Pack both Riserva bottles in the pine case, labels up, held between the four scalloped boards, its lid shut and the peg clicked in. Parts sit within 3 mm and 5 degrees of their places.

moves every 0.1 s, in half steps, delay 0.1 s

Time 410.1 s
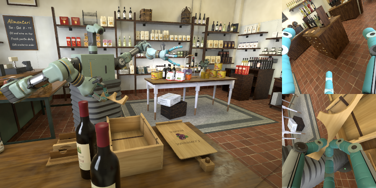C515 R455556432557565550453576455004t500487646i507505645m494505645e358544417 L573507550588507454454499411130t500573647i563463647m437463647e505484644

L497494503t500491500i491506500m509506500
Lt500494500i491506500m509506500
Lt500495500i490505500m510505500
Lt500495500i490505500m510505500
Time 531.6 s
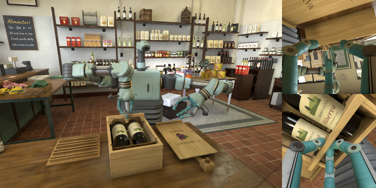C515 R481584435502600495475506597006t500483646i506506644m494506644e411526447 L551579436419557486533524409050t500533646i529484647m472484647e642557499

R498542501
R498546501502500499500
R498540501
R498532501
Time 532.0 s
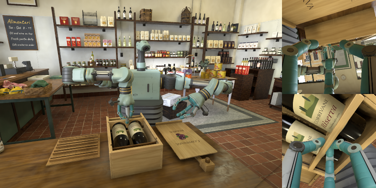C515 R481591435502600495475505597006t500483646i506506644m494506644e410531445 L551579436419557486533524409050t500533646i529484647m472484647e642557499

R498520501
R498510501
R497504503
hold
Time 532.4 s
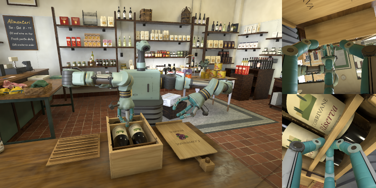C515 R482594435502600495475505597006t500483646i506506644m494506644e410533445 L551579436419557486533524409050t500533646i529484647m472484647e642557499

hold
hold
R498496501t500511495i490492493m510493493 L506498500503498500500
R498494501t500504499i496497498m503497498 L516498500508496501500
R500490503t500499500i501500500m499500500 L537498500517492501500
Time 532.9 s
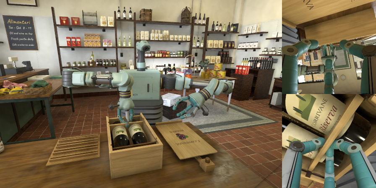C515 R481594435502600495475505597008t500482647i506506645m494506644e410533445 L553579436419557487534527410050t500533646i529484647m472484647e642557499

R500486503t500498500i502501500m498501500 L555496500524488503500
R498478501t500497500i503501500m498501500 L577494500531484505500
R498470501t500497500i503501500m497502500 L588494503535484507500
R498456501i502501500 L587494506536484505500
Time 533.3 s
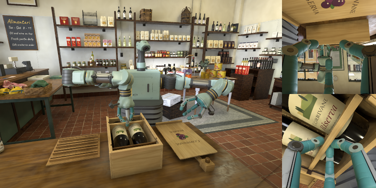C515 R482591435502600495475505597014t500479647i509507645m491508644e410531445 L564579435419557489540541418050t500533646i529484647m472484647e643556504

R497448503t500501500 L575496507532486504500
R497448503i506503501m495502501 L553498506524488503500
R497458503i507503501m494502502 L532500506517492501500
R497474503i506502501m494502502 L515500505
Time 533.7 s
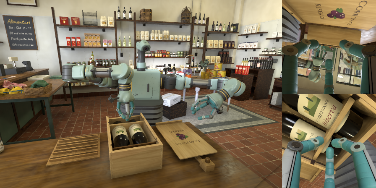C515 R481583435502600495475505597020t500479647i514510646m487509645e410526447 L576579436418557493545555429050t500533646i529484647m472484647e644555508

Ri504501501m496501501 L505498503504498499500
Rm497500501
Rm498500500
hold
Ri501500500
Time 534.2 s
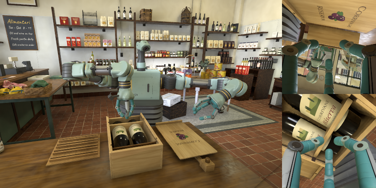C515 R481582435502600495475505597025t500479647i518511646m482510646e410525447 L577579436418557493545556431050t500533646i529484647m472484647e644555508

hold
L496498501
hold
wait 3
B497503494
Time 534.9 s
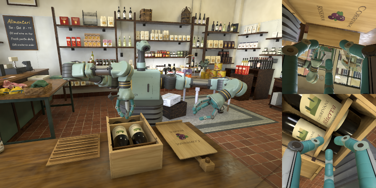C515 R481582435502600495475505597026t500479647i518511646m482510646e410525447 L576579436418557493545556431050t500533646i529484647m472484647e644555508

B492508484
B486515472
B480521461
B476527451
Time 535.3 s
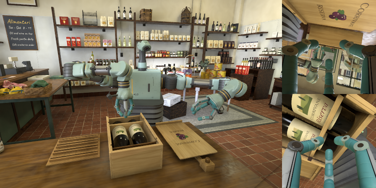C515 R479582442502600495483505598026t500479647i518511646m482510646e410525460 L574579436418557499540556428050t500533646i529484647m472484647e647555503

B472531443
L500498500 B468535435
B465539429
B464542424
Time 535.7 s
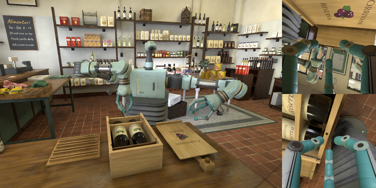C515 R477582464501600495504505600026t500479647i518511646m482510646e412525491 L568579437420557517524556421050t500533646i529484647m472484647e653555488

B463543421
B462543420
B463543422
B464542425
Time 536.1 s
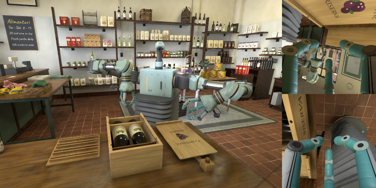C515 R479581484500600495525505597026t500479647i518511646m482510646e423525528 L563579439425557533507556418050t500533646i529484647m472484647e656555469

B466539429
B468536434
B472531442
B476526451
